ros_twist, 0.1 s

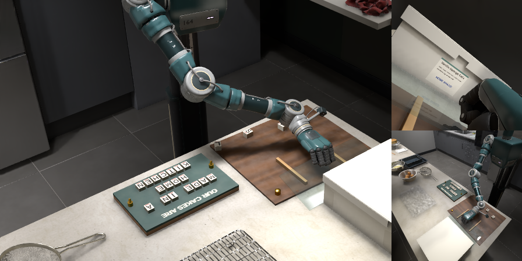R 557 278 17, 50 9 -86, 85 14 51, 0, tips 17 38 106, 20 42 64, 5 40 64, -10 40 66, -21 39 60. Base. Camera 1938 -491 1268, -80 20 -57, 29 95 -7

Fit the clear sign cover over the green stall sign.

twist: {linear: {x: 0.030, y: 0.011, z: -0.001}, angular: {x: -0.01, y: 0.00, z: -0.05}}
gripper: {position: 0.000}
thumb: {thumb_x: 0.000, thumb_y: 0.000, thumb_z: 0.000}
index: {index_x: 0.000, index_y: 0.000, index_z: 0.000}
middle: {middle_x: 0.000, middle_y: 0.000, middle_z: 0.000}
ring: {ring_x: 0.000, ring_y: 0.000, ring_z: 0.000}
little: {little_x: 0.000, little_y: 0.000, little_z: 0.000}
cmd_vel: {linear: {x: 0.000, y: 0.000}, angular: {z: 0.00}}
